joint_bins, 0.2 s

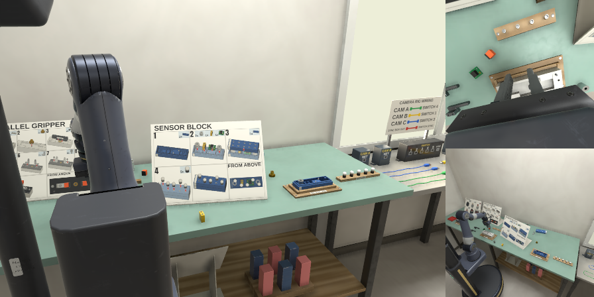R joints -13 18 98 -5 58 15, 451 76 104, 13 -4 -99, 0 -100 4, 32. Torso joints 428. Base. Camera -549 -29 586, 89 -28 -35, -31 -95 -1

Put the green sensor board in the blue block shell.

108 141 110 133 141 120 75 128 128 128 128
